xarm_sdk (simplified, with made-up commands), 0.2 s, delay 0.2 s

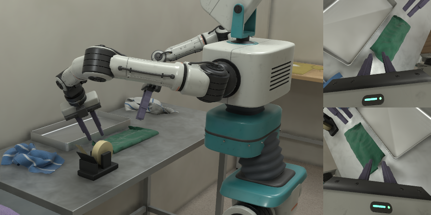R 535 -87 882, -2 50 -87, 68 -63 -37, 36. L 534 187 881, -1 -49 -87, -67 -64 37, 36. Base. Camera -536 1354 1446, 53 -80 -28, -82 -57 3
right.set_servo_cartesian([534.6, -87.1, 881.7, -156.7, -19.2, 39.5])
right.set_gripper_position(239)
left.set_servo_cartesian([534.0, 187.1, 880.8, 156.8, -19.0, -38.2])
left.set_gripper_position(240)
base.move(0.0, 0.0, 0.0)

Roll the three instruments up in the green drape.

right.set_servo_cartesian([526.8, -84.2, 882.3, -164.7, -19.2, 54.8])
left.set_servo_cartesian([525.6, 184.5, 881.2, 164.8, -19.3, -53.7])
base.move(0.1, -0.1, 0.0)
